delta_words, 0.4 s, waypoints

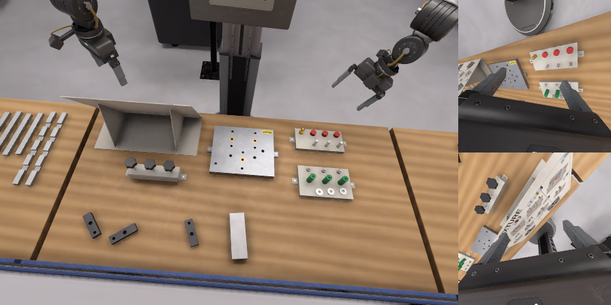R -344 524 563, 0 100 0, -74 0 67, 110. L 434 613 569, -40 91 0, 77 34 -55, 110. Base. Camera 857, 3 88 48, 100 -3 0

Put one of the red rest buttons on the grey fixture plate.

R right 0 L left 65 down 30 near 14 tipnear 6 cw 26 tipright 2 B500500500
